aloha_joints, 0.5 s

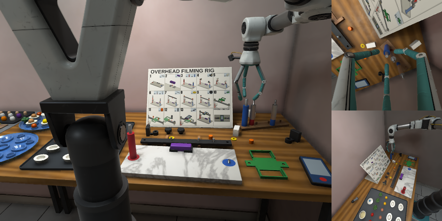R joints 78 58 -89 66 -92 79 -115, 589 -440 954, 0 0 -100, 53 -85 0, 52, tips 0 -32 199, 28 16 200, -28 16 200. Torso joints 473. Base. Camera -368 -224 1253, 92 15 -35, 14 -99 -5
[1.367, 1.021, -1.551, 1.150, -1.614, 1.384, -1.999, 0.29, 0.000, -0.032, 0.199, 0.028, 0.016, 0.200, -0.028, 0.016, 0.200, 0.473, 0.000, 0.000, 0.000]

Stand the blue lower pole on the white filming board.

[1.298, 1.004, -1.555, 1.117, -1.618, 1.299, -2.013, 0.19, 0.000, -0.022, 0.199, 0.019, 0.010, 0.200, -0.021, 0.012, 0.199, 0.473, 0.000, 0.000, 0.000]
